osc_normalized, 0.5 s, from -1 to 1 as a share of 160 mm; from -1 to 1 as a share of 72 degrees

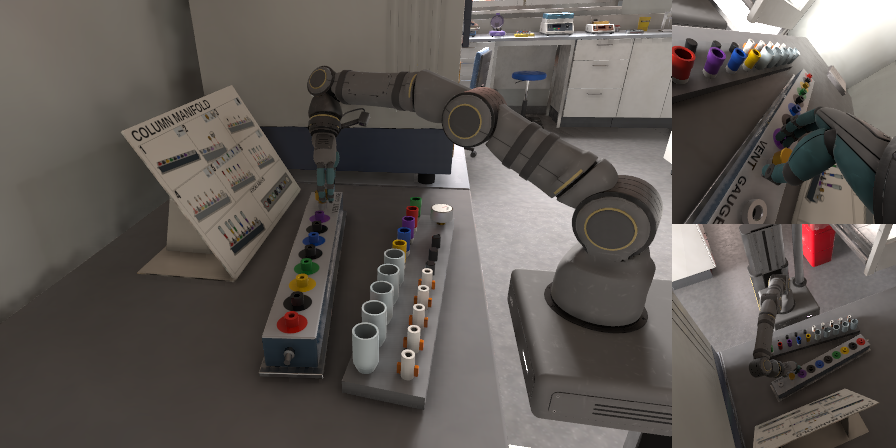R 532 -130 92, 0 0 -100, -6 100 0, 35, tips 13 15 105, 20 63 105, 5 63 105. Base. Camera 333 674 431, 20 -87 -44, -98 -21 -4

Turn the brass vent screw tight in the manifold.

[0.000, 0.000, 0.000, 0.000, 0.000, 0.000, 0.54, -0.001, 0.054, -0.002, 0.000, -0.061, 0.000, 0.001, -0.024, 0.006, 0.000, 0.000, 0.000]
